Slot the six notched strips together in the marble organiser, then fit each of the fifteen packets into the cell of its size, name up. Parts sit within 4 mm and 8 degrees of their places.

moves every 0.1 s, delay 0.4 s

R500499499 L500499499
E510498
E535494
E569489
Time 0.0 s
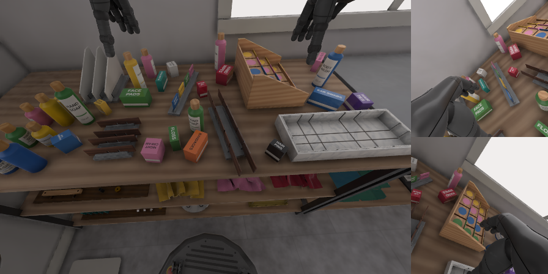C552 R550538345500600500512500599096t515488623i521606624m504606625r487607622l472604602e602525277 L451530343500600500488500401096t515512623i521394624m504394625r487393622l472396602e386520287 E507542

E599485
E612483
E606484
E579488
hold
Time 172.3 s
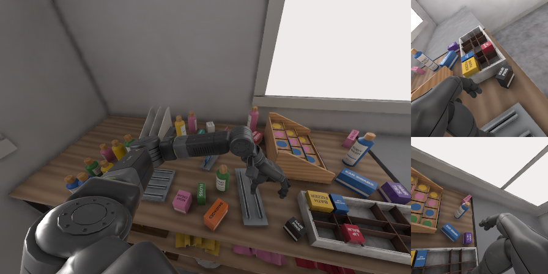C538 R614545309500600500564500577096t515488623i523606624m506606625r491540566l479539560e613531220 L541619324499599487400500508077t515499624i524407625m507408625r490459566l479461560e441585341 E540536

E377509
E406506
E443504
L500499499
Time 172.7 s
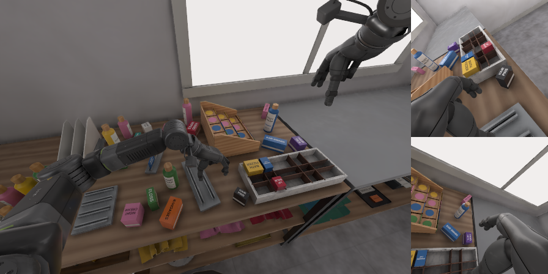C541 R564544355500600500521500598096t515488623i523606624m506606625r491540566l479539560e605530276 L492618335505599488408500461077t515499624i524407625m507408625r490459566l479461560e396584304 E512538

hold
hold
hold
hold
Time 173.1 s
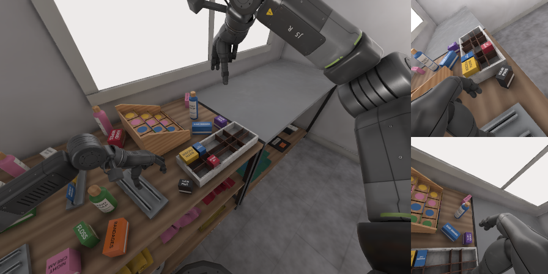C543 R504544373500600500477500597096t515488623i523606624m506606625r491540566l479539560e574530319 L447617324510599491433500425077t515499624i524407625m507408625r490459566l479461560e374584254 E487540

hold
R502503504500504502500t500503501i500494501m500497500
R503510511499508504500t500509501i500488501m500491500
R506523521499513506500t500512501i500486501m500488500
R507534528499516508500t500512500i501488500m500488500
R508543532499519509500t500511500i501489500m500488500
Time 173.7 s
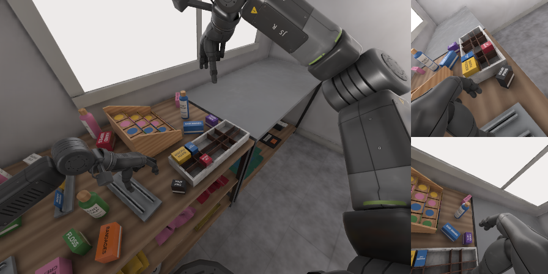C543 R499544373500600500474500596096t515488623i523606624m506606625r491540566l479539560e571530322 L444617322510599491436500423077t515499624i524407625m507408625r490459566l479461560e373584250 E485540

R508546532500520510500t500511500i500496500m500488500
R507548531501520509500t500507500i500496500m500495500
R507549530501519509500t500501500i500499500m501500500
R507549529502519509500t500509499i500494499m500496499r499501499l500501499
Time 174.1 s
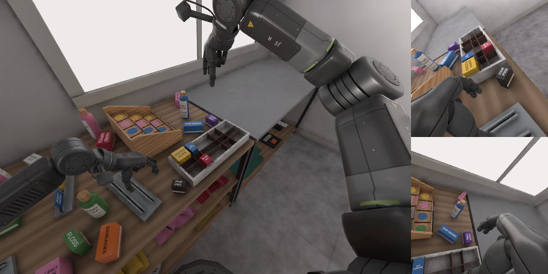C543 R500551380493600500488500599077t515500624i523590626m506594625r491540566l479539560e571534323 L444617322510599491436500423077t515499624i524407625m507408625r490459566l479461560e373584250 E485540

R507550529502519510500t500502500i500499500m500498500r499500500
R507549528503520509500t500509500i499496500m500495500l500500499
R507550529504520509500t500497500i500502500m500500501r500500501l500499500
R506550528505520508500m500501500
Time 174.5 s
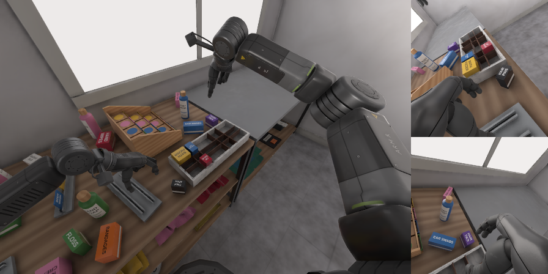C543 R502570393481598503514500599059t515510624i524583626m506585625r491540566l479539560e572544324 L444617322510599491436500423077t515499624i524407625m507408625r490459566l479461560e373584250 E485540

R505549528505519508500
R505548528505519508500l501500500
R505546527505519508500
R505538522505517507500
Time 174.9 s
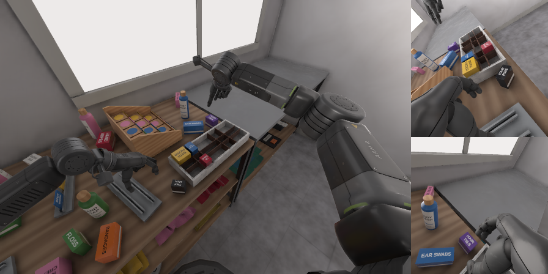C543 R504589404471595512539500592049t515516624i523580625m506581625r490540566l478539559e570554325 L444617322510599491436500423077t515499624i524407625m507408625r490459566l479461560e373584250 E485540

R504529516505514505500
R503518509504509503500
R502512504503506502500
R501505501
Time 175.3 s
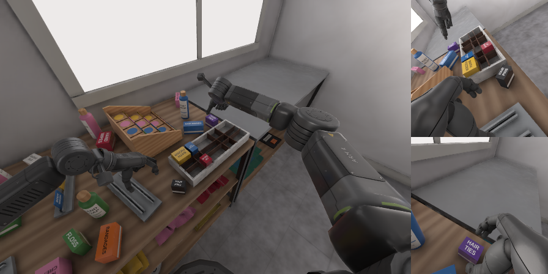C543 R506608416466590526560500580056t515511624i524582625m506583625r490540566l479539559e562564326 L444617322510599491436500423077t515499624i524407625m507408625r490459566l479461560e373584250 E485540

hold
R500499500500501500500
hold
hold
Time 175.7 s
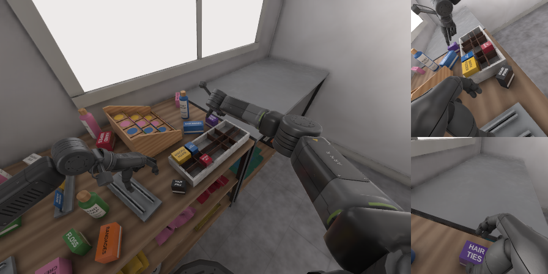C543 R507617421465587535571500571056t515511624i524582625m506583625r490540566l479539559e557568326 L444617322510599491436500423077t515499624i524407625m507408625r490459566l479461560e373584250 E485540

hold
hold
R501498498
R501497498
